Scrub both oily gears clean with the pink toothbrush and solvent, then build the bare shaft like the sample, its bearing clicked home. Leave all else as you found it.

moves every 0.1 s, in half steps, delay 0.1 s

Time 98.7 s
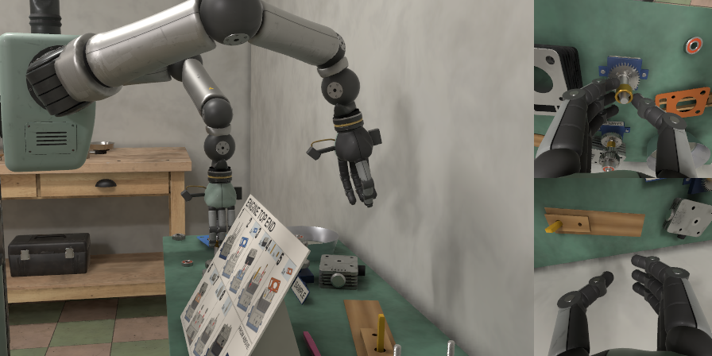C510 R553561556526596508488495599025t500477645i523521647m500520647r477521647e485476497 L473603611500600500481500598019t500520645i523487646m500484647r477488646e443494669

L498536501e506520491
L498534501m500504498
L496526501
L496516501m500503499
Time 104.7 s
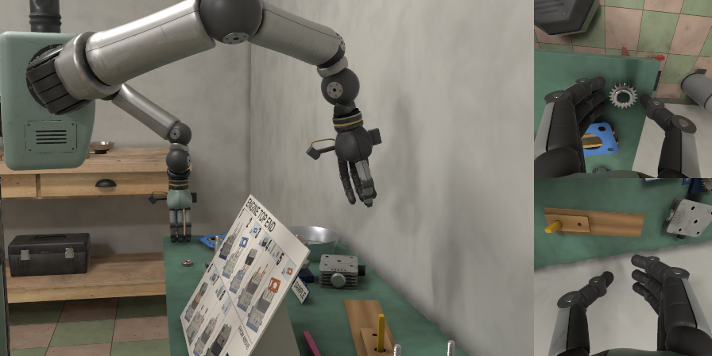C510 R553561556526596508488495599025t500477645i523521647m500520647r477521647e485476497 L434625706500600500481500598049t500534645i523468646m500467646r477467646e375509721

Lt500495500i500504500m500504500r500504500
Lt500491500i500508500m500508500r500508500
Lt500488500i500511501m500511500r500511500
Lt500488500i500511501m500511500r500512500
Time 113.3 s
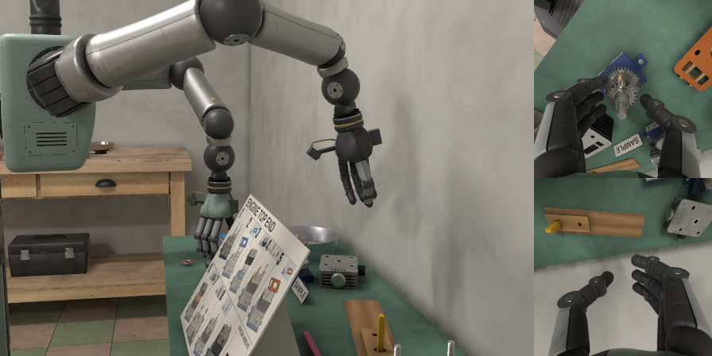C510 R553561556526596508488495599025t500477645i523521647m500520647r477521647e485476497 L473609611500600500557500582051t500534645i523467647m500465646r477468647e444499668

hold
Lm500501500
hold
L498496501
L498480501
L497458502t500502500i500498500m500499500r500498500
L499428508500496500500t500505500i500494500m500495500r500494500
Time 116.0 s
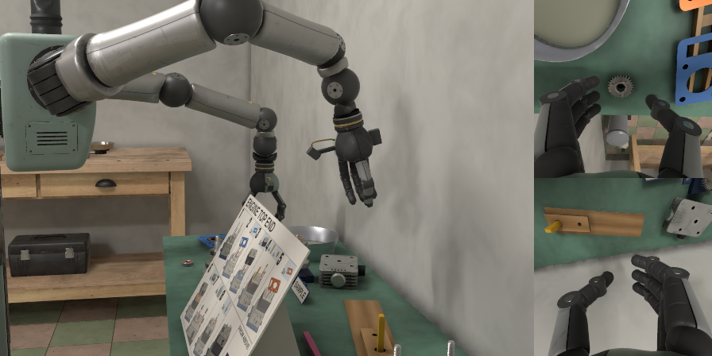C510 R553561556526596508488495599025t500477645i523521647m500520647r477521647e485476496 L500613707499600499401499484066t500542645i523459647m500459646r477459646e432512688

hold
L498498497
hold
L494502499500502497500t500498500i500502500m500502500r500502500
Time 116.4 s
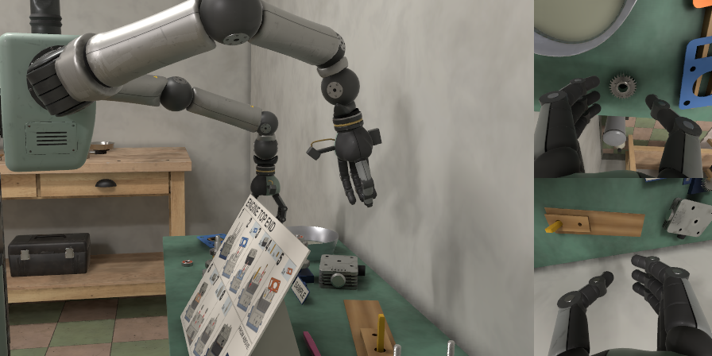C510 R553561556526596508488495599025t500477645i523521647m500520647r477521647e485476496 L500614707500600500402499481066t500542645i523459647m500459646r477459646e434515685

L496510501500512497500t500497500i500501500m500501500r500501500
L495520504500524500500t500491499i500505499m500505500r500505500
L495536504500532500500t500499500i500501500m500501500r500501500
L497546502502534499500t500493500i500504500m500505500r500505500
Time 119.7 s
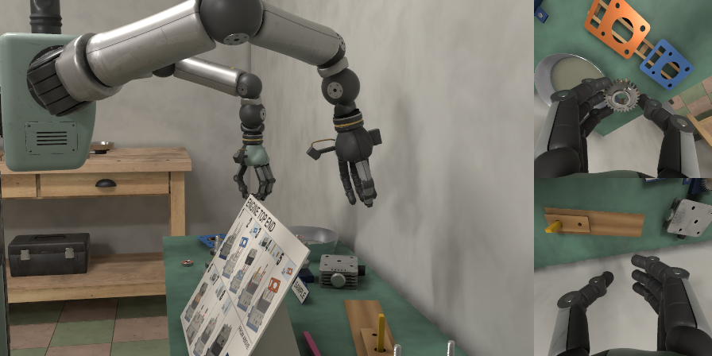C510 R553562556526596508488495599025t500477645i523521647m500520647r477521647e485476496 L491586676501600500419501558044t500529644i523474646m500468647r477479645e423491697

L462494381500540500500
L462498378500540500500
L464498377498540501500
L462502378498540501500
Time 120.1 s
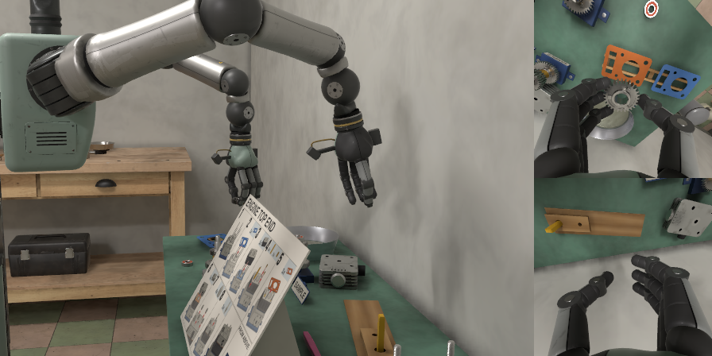C510 R553561556526596508488495599025t500477645i523521647m500520647r477521647e485476497 L483585650501600501440500580044t500529644i523474646m500468647r477479645e426484692

L462506378498542501500e542496443
L462510378500542500500
L465516388500538500500
L469528403498532501500
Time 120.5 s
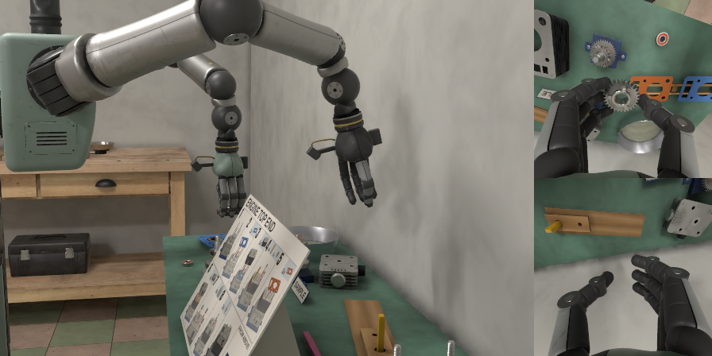C510 R553561556526596508488495599025t500477645i523521647m500520647r477521647e485476497 L475587623500600501467500595044t500529644i523474646m500468647r477479645e435484680

L478534434498522501500
L486532465500512500500
L493522488
L496510498t500483496i500508498m500518496r500503499
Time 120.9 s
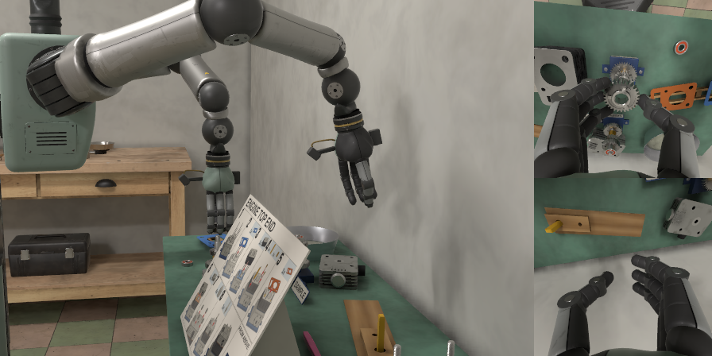C510 R553561556526596508488495599025t500477645i523521647m500520647r477521647e485476497 L472594611500600501481499598044t500529644i523474646m500468647r477479645e442488670

L497500500497500500500
hold
hold
L498500504
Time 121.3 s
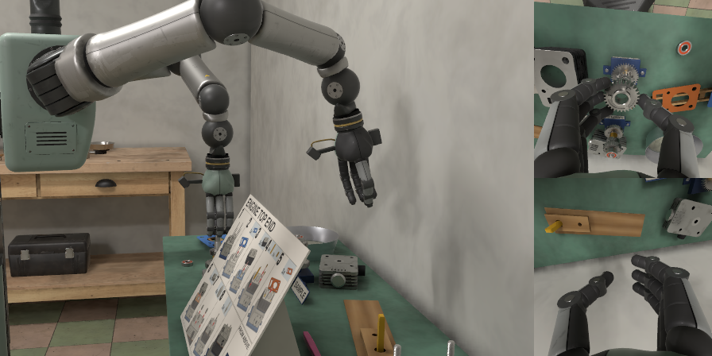C510 R553561556526596508488495599025t500477645i523521647m500520647r477521647e485476497 L472594610500600500481500598044t500529644i523474646m500468647r477480645e442489670

L498500507
L496502508502500499500
L498504507
L498506504
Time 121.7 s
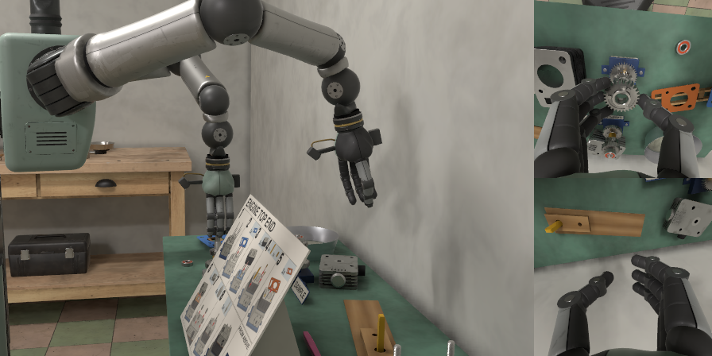C510 R553561556526596508488495599025t500477645i523521647m500520647r477521647e485476497 L472595612500600500481500598044t500529644i523474646m500468647r477480645e442490670

L497508502
L497508502
L498508501
L498508501
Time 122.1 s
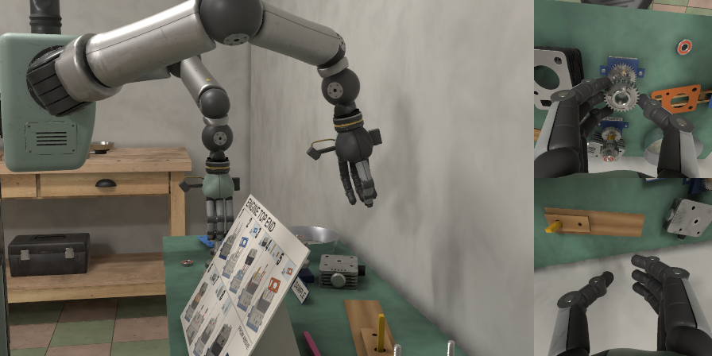C510 R553561556526596508488495599025t500477645i523521647m500520647r477521647e485476497 L472597612500600500481500598044t500529644i523474646m500468647r477480645e442491671

L497508500e502500496
L497508500
L496508501
L496508501
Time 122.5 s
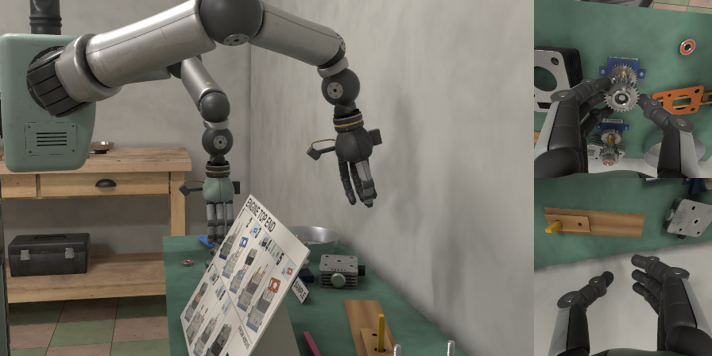C510 R553561556526596508488495599025t500477645i523521647m500520647r477521647e485476497 L472600612500600500481500598044t500529644i523474646m500468647r477480645e442492670

L498508501
L498504501
hold
hold
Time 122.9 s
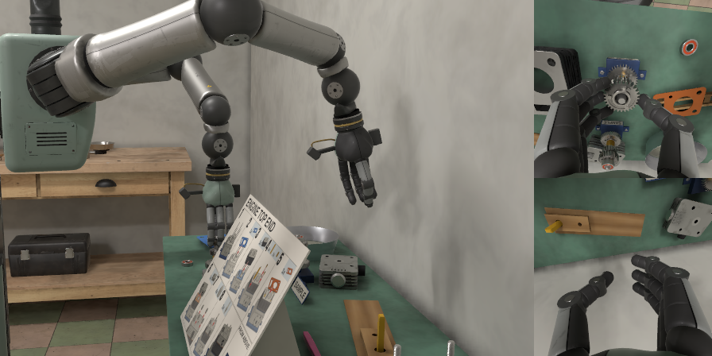C510 R553561556526596508488495599025t500477645i523521647m500520647r477521647e485476497 L472601612500600500481500598044t500529644i523474646m500468647r477480645e443493670

L497504500
L498510501
L497512502
L496512501t500487497i500506499m500514498
L497508500t500496499i500502499m500505499r500501499
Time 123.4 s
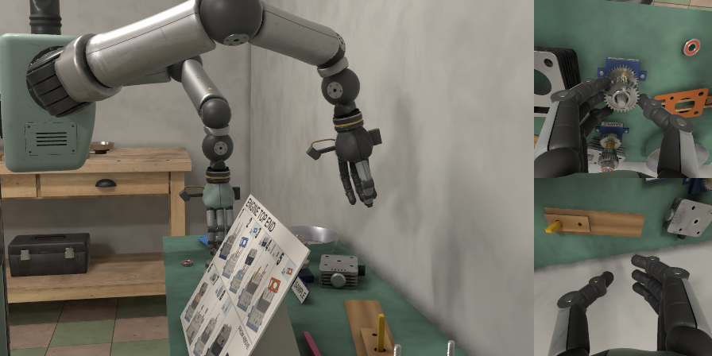C510 R553561556526596508488495599025t500477645i523521647m500520647r477521647e485476497 L472603612500600500481500598044t500529644i523475646m500468647r477480645e443494669

Lt500501500i500499500m500499500r500499500
hold
L497500502i500499500m500499500r500498500
Lt500500499i500499500m500499500
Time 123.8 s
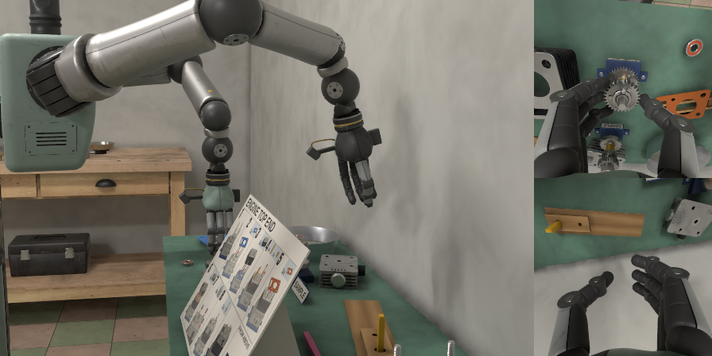C510 R553561556526596508488495599025t500477645i523521647m500520647r477521647e485476497 L472604612500600500481500598048t500532645i523474646m500466647r477479645e443495669

Lt500502500i500497500m500497500r500497500
Lt500507500i500491500m500493500r500490501
Lt500510501i500489501m500492500r500486502
Lt500507501m500495500r500487502
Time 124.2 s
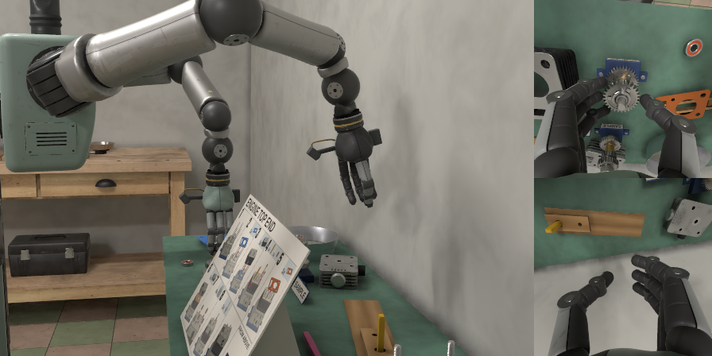C510 R553561556526596508488495599025t500477645i523521647m500520647r477521647e485476497 L472605612500600500481500598056t500535645i523468646m500462647r477472645e443495669

Lm500499500r500492501
Lt500501500m500502500
Lm500503500
Lr500499500
hold
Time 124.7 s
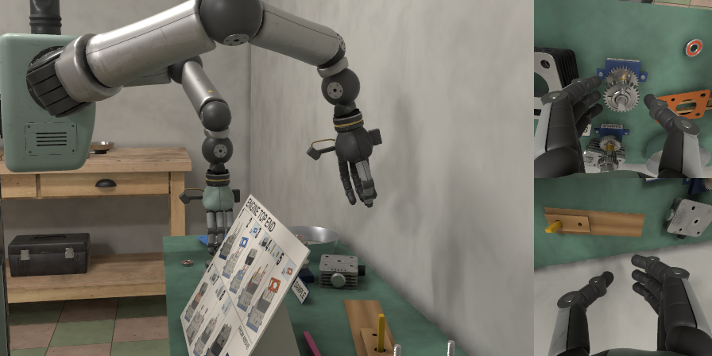C510 R553561556526596508488495599025t500477645i523521647m500520647r477521647e485476497 L472605612500600500481500598062t500540645i523462647m500461647r477462647e443495669

hold
L497480500
L497458502
L490432513500498500500
L478418524498496501500t500498500i500502500m500502500r500502500
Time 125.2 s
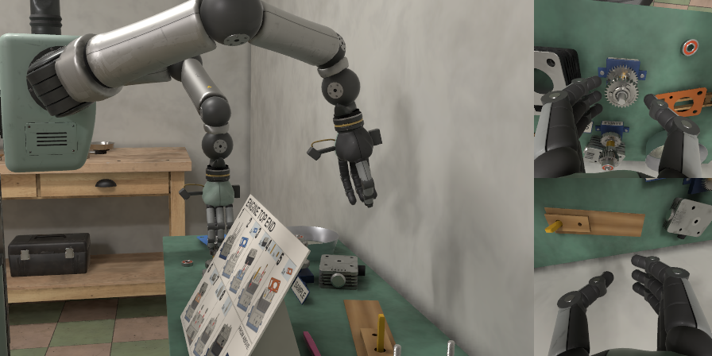C510 R553561556526596508488495599025t500477645i523521647m500520647r477521647e485476497 L472600612500600500481500598061t500540645i523462647m500461647r477462647e442493670

L459426549498492501500t500495500i500505500m500505500r500505500e460450556
L442450572500488500500e447462573
L433482581500484500500t500495500i500505500m500505500r500505500e442486579
L435518580500482500500t500499500i500501500m500501500r500501500e446512574
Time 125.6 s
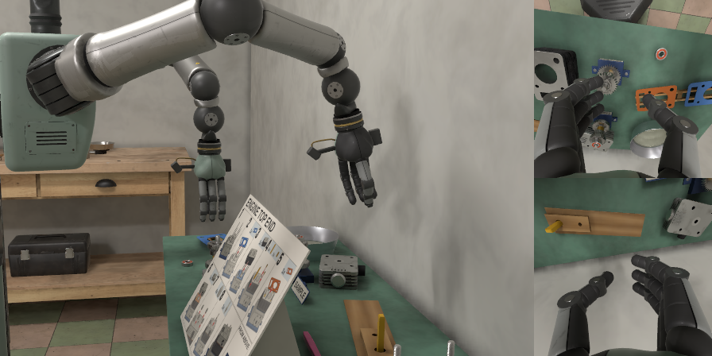C510 R553561556526596508488495599025t500477645i523521647m500520647r477521647e485476497 L464586622500600500476500597055t500537645i523465647m500465647r477465647e434483682

L447556566500484500500t500493498i500504499m500504499r500503499
L458584550500484500500t500498500i500502500m500502500r500502500
L466600538501484502500t500496500i500502500m500502500r500502500
L475600529501486502500t500490498i500506499m500506499r500506499
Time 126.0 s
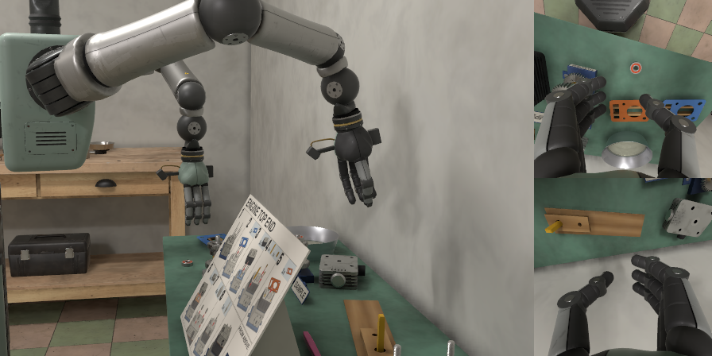C510 R553561556526596508488495599025t500477645i523521647m500520647r477521647e485476497 L453596636500600499464501593047t500533645i523468646m500468646r477469646e425490695

L483578521500492500500t500499500i500501500m500501500r500501500e496552511
L488550511499496498500t500502500e498530504
L494522505
L497506502500498500500
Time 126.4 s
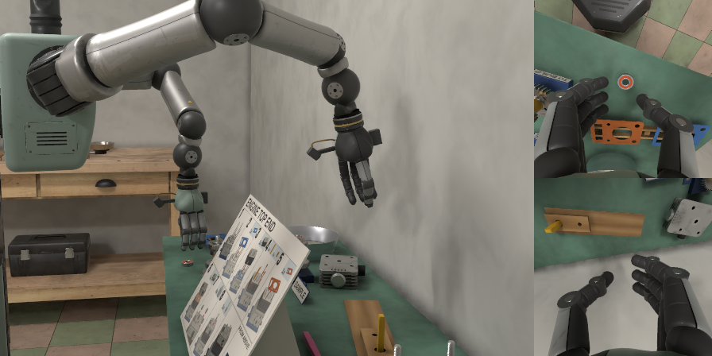C510 R553561556526596508488495599025t500477645i523521647m500520647r477521647e485476497 L449614641500600499457500590041t500529644i523471646m500470646r477471646e424501698

hold
Lr500499500
hold
hold
L497508500t500499500i500501500m500501500
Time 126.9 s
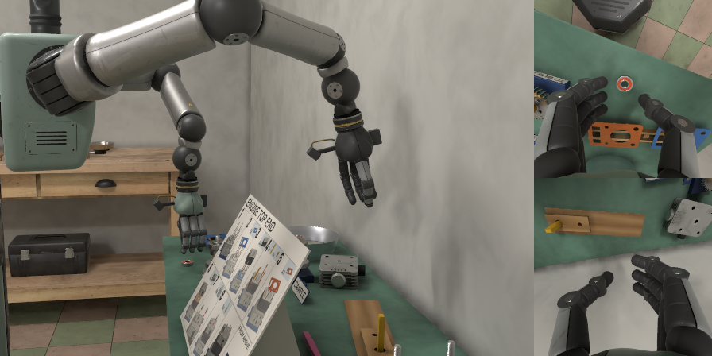C510 R553561556526596508488495599025t500477645i523521647m500520647r477521647e485476497 L449615641500600500456500590044t500532644i523470647m500470647r477470646e424502698

L497520500t500496500i500502500m500502500r500502500
L497536502t500499500i500501500m500501500r500501500
L497546502502502499500t500497500i500502500m500502500r500502500
L497540502t500500501i500501500m500501500
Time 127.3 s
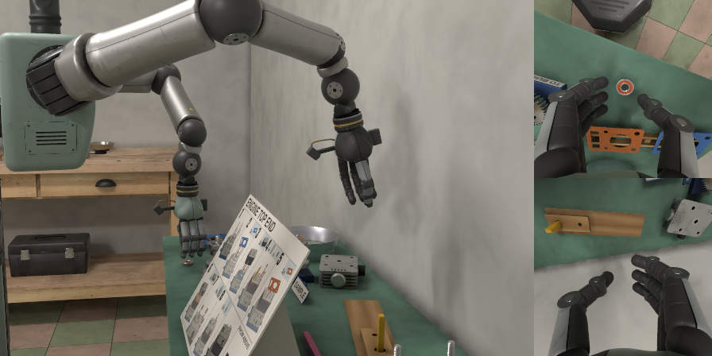C510 R553561556526596508488495599025t500477645i523521647m500520647r477521647e485476497 L449619641499600499456500590041t500530645i523471647m500471647r477471646e424505698

L497526502
L496512501t500501500
Li500499500
hold
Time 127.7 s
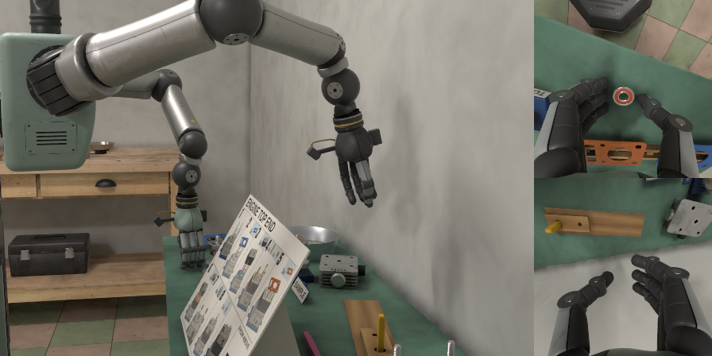C510 R553561556526596508488495599025t500477645i523521647m500520647r477521647e485476497 L448625642500600500457500590040t500530645i523472646m500472647r477472646e425509697

L498500501
Lt500498500i500501500m500502500r500501500
Lt500495500i500504500m500505500r500504500
Lr500504500
Lt500495500i500504500m500505500r500504500
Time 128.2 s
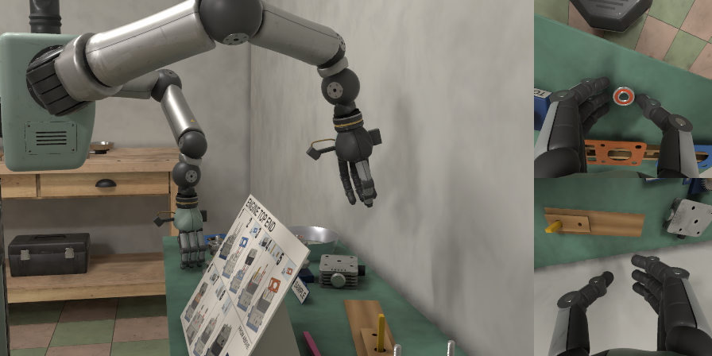C510 R553561556526596508488495599025t500477645i523521647m500520647r477521647e485476497 L448625642500600500457500590036t500528645i523474646m500474646r477474646e425509697

Lt500495500i500504500m500505500r500504500
Lt500495500i500504500m500505500r500504500
Lt500500501i500504500m500501500r500504500
Lt500497499i500501500m500502499r500501500
